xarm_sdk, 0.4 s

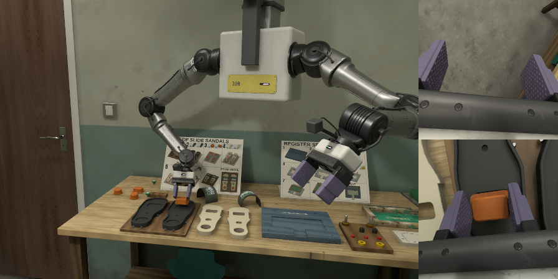R 200 -260 81, 55 24 -80, 41 -91 0, 47. L 565 375 355, 45 -45 -77, -71 -71 0, 94. Base. Camera 1224 532 576, -83 -53 -19, -54 84 1
right.set_servo_cartesian([200.0, -259.9, 80.8, 179.7, -37.0, 24.4])
right.set_gripper_position(423)
left.set_servo_cartesian([565.0, 374.6, 354.7, -180.0, -39.7, -45.0])
left.set_gripper_position(850)
base.move(0.0, 0.0, 0.0)

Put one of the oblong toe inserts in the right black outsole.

right.set_servo_cartesian([200.3, -259.8, 54.6, 179.8, -37.1, 24.4])
right.set_gripper_position(348)
left.set_servo_cartesian([564.8, 375.2, 354.7, -179.9, -39.6, -45.0])
